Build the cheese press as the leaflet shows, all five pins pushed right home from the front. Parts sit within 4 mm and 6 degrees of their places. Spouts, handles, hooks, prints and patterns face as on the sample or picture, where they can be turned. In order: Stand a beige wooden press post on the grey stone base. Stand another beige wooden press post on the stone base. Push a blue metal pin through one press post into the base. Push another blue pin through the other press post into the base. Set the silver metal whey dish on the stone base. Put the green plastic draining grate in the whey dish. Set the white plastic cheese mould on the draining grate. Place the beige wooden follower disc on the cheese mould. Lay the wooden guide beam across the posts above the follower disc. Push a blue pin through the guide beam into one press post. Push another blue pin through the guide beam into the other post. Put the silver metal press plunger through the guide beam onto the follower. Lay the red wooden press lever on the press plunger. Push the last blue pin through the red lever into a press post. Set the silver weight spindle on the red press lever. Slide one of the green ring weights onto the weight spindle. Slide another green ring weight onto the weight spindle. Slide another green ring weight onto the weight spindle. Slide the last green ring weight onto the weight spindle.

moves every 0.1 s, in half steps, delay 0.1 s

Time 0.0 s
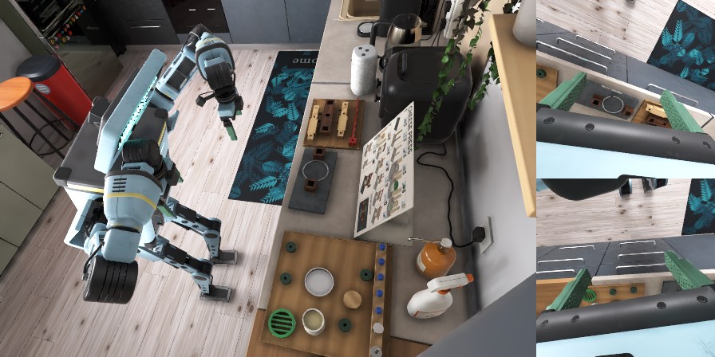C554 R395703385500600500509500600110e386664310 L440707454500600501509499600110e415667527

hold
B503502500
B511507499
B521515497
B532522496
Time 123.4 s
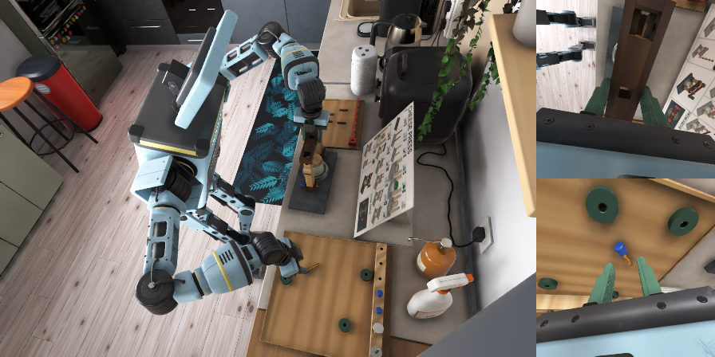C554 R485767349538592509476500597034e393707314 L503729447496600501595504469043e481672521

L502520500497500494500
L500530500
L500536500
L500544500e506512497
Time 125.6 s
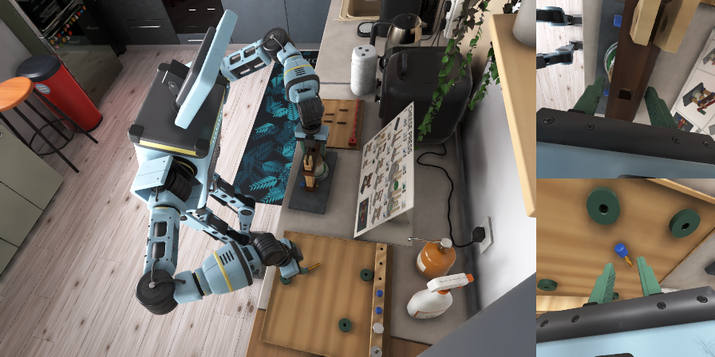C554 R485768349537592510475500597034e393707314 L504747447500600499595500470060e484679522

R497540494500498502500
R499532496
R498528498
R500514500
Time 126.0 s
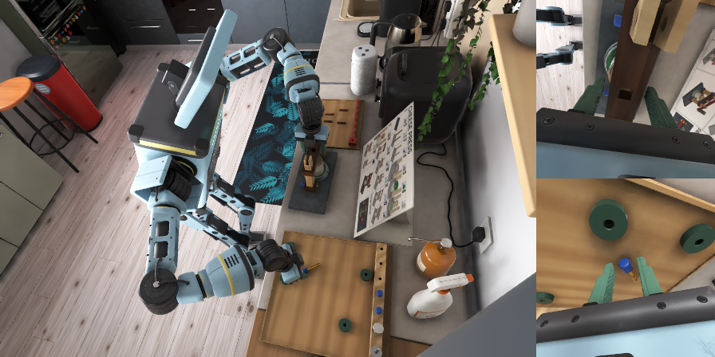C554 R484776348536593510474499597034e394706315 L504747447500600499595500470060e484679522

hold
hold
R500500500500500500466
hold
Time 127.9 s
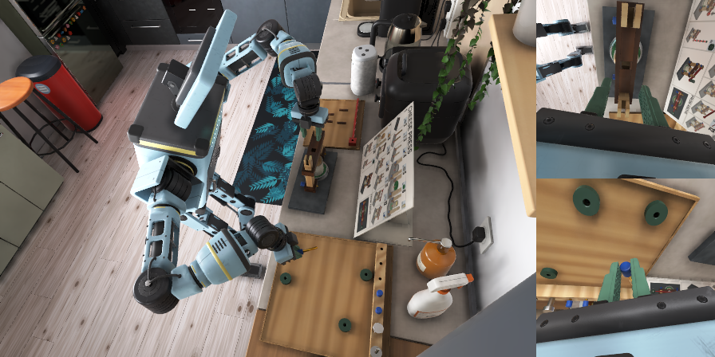C554 R482755358538592507481501598016e394704315 L503723445500600499588500452035e480670520

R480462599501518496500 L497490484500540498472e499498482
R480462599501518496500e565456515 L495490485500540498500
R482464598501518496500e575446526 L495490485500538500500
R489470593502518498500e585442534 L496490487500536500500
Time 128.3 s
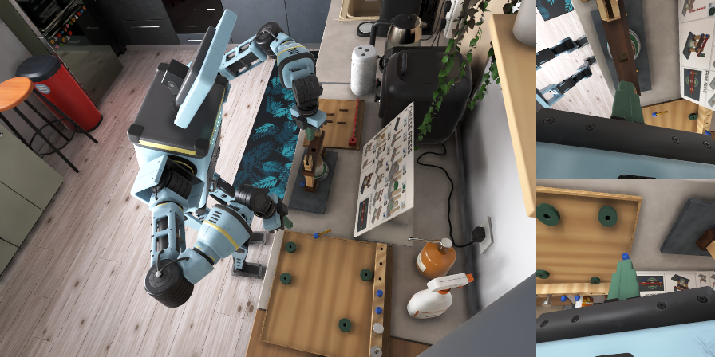C554 R477746379541591502494501600000e404697317 L502720441500600499570499429000e480670517

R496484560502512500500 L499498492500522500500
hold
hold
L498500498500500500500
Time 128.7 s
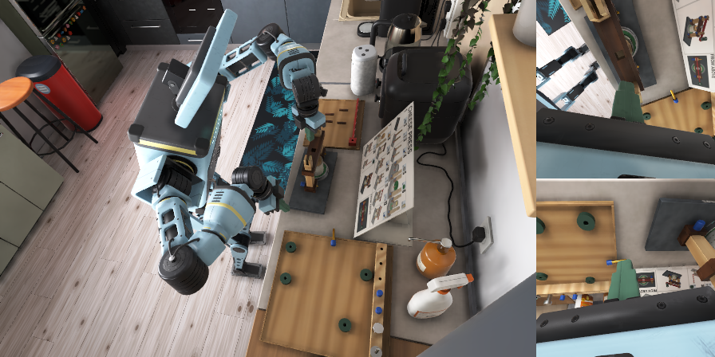C554 R476744389542591499501500600000e416689321 L502720440500600499560500420000e480671515

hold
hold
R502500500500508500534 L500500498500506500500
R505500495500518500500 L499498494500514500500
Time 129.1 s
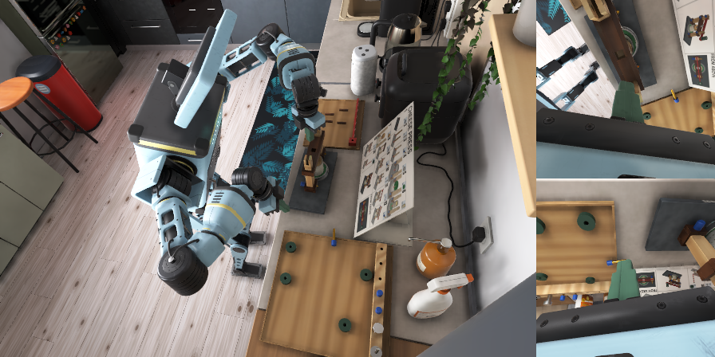C554 R476744389542591500501500600000e416689321 L502720440500600499559500420000e480671515

R509502490500532500500 L496496490500524500500
R512502488500546500500 L496496488500532500500
R514502487500554500500 L496496487500536500500
R514504486500558500500e541480526 L498496488500534500500
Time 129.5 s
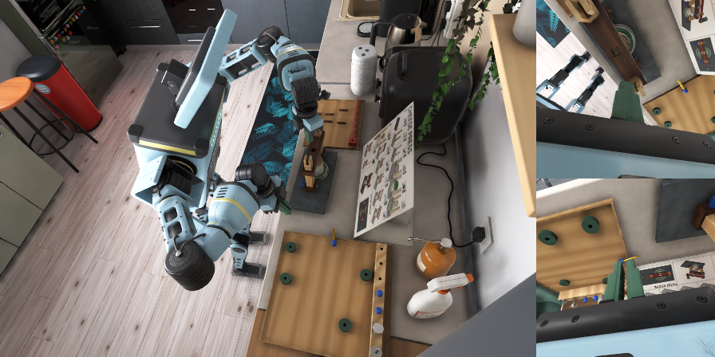C554 R478744387540591488529500596013e420688324 L501719438499600499542500409000e480672514

R514504486500560500500e541476530 L496498487500534498500
R514502486500562500500 L496498487500536498500
R512502486500562500500 L496500487500536500500e498500486
R512502488500560500500 L498500486500534500500
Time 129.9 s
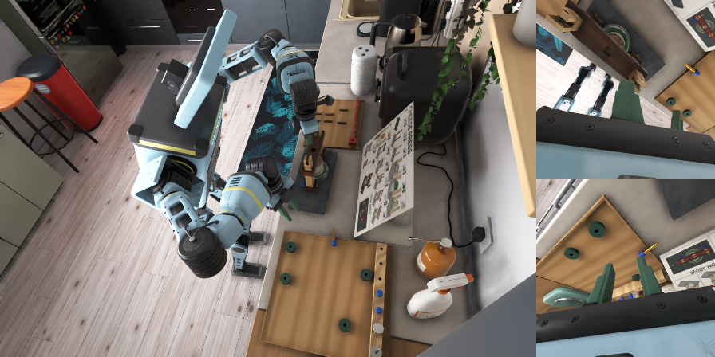C554 R481745384530591472568500574034e429683329 L500719435500600500517500401000e480673511

R512504488500560500500 L496504487500534500500
R512504488500560500500 L496508488500536500500
R512502488500560498500 L496506488500536498500
R511502490500560498500e524496520 L496508487500534500500
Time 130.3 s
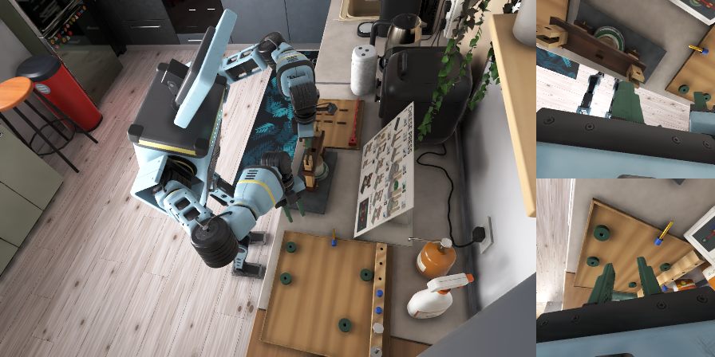C554 R484745381515591462593500536034e437682335 L499719432500600500490500400000e481675508

R511504490500560500500e524496522 L496510487500534500500
R511504490500560500500e521498519 L496510487500536500500
R511504490500562500500e519502517 L498512486500534498500
R511502492500562498500 L498514486500530498500
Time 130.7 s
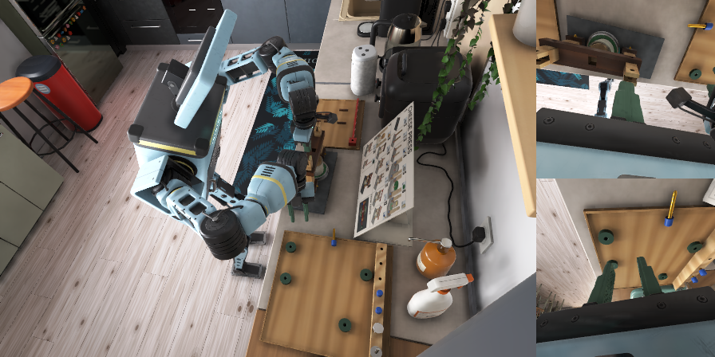C554 R486746379497591459600500491034e442682340 L498721430500600500465500406000e481677506

R509506492500560500500 L497524492500520500500
R511504492500560500500 L497522496500510500500
R511508494500558500500 L500516500
R512508496500558498500
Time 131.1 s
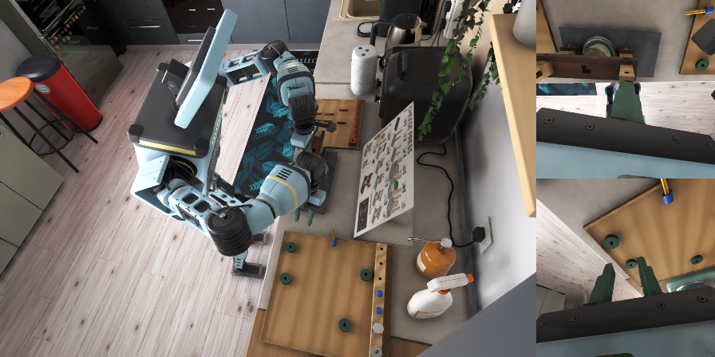C554 R488747377478591465585500448034e446684342 L498726428500600500453500412000e482680504

R513508496500560498500e509508507
R513510496500560498500e507506505 Le498494498
R513514496500560500500e507512503
R513512496500560500500e504510501
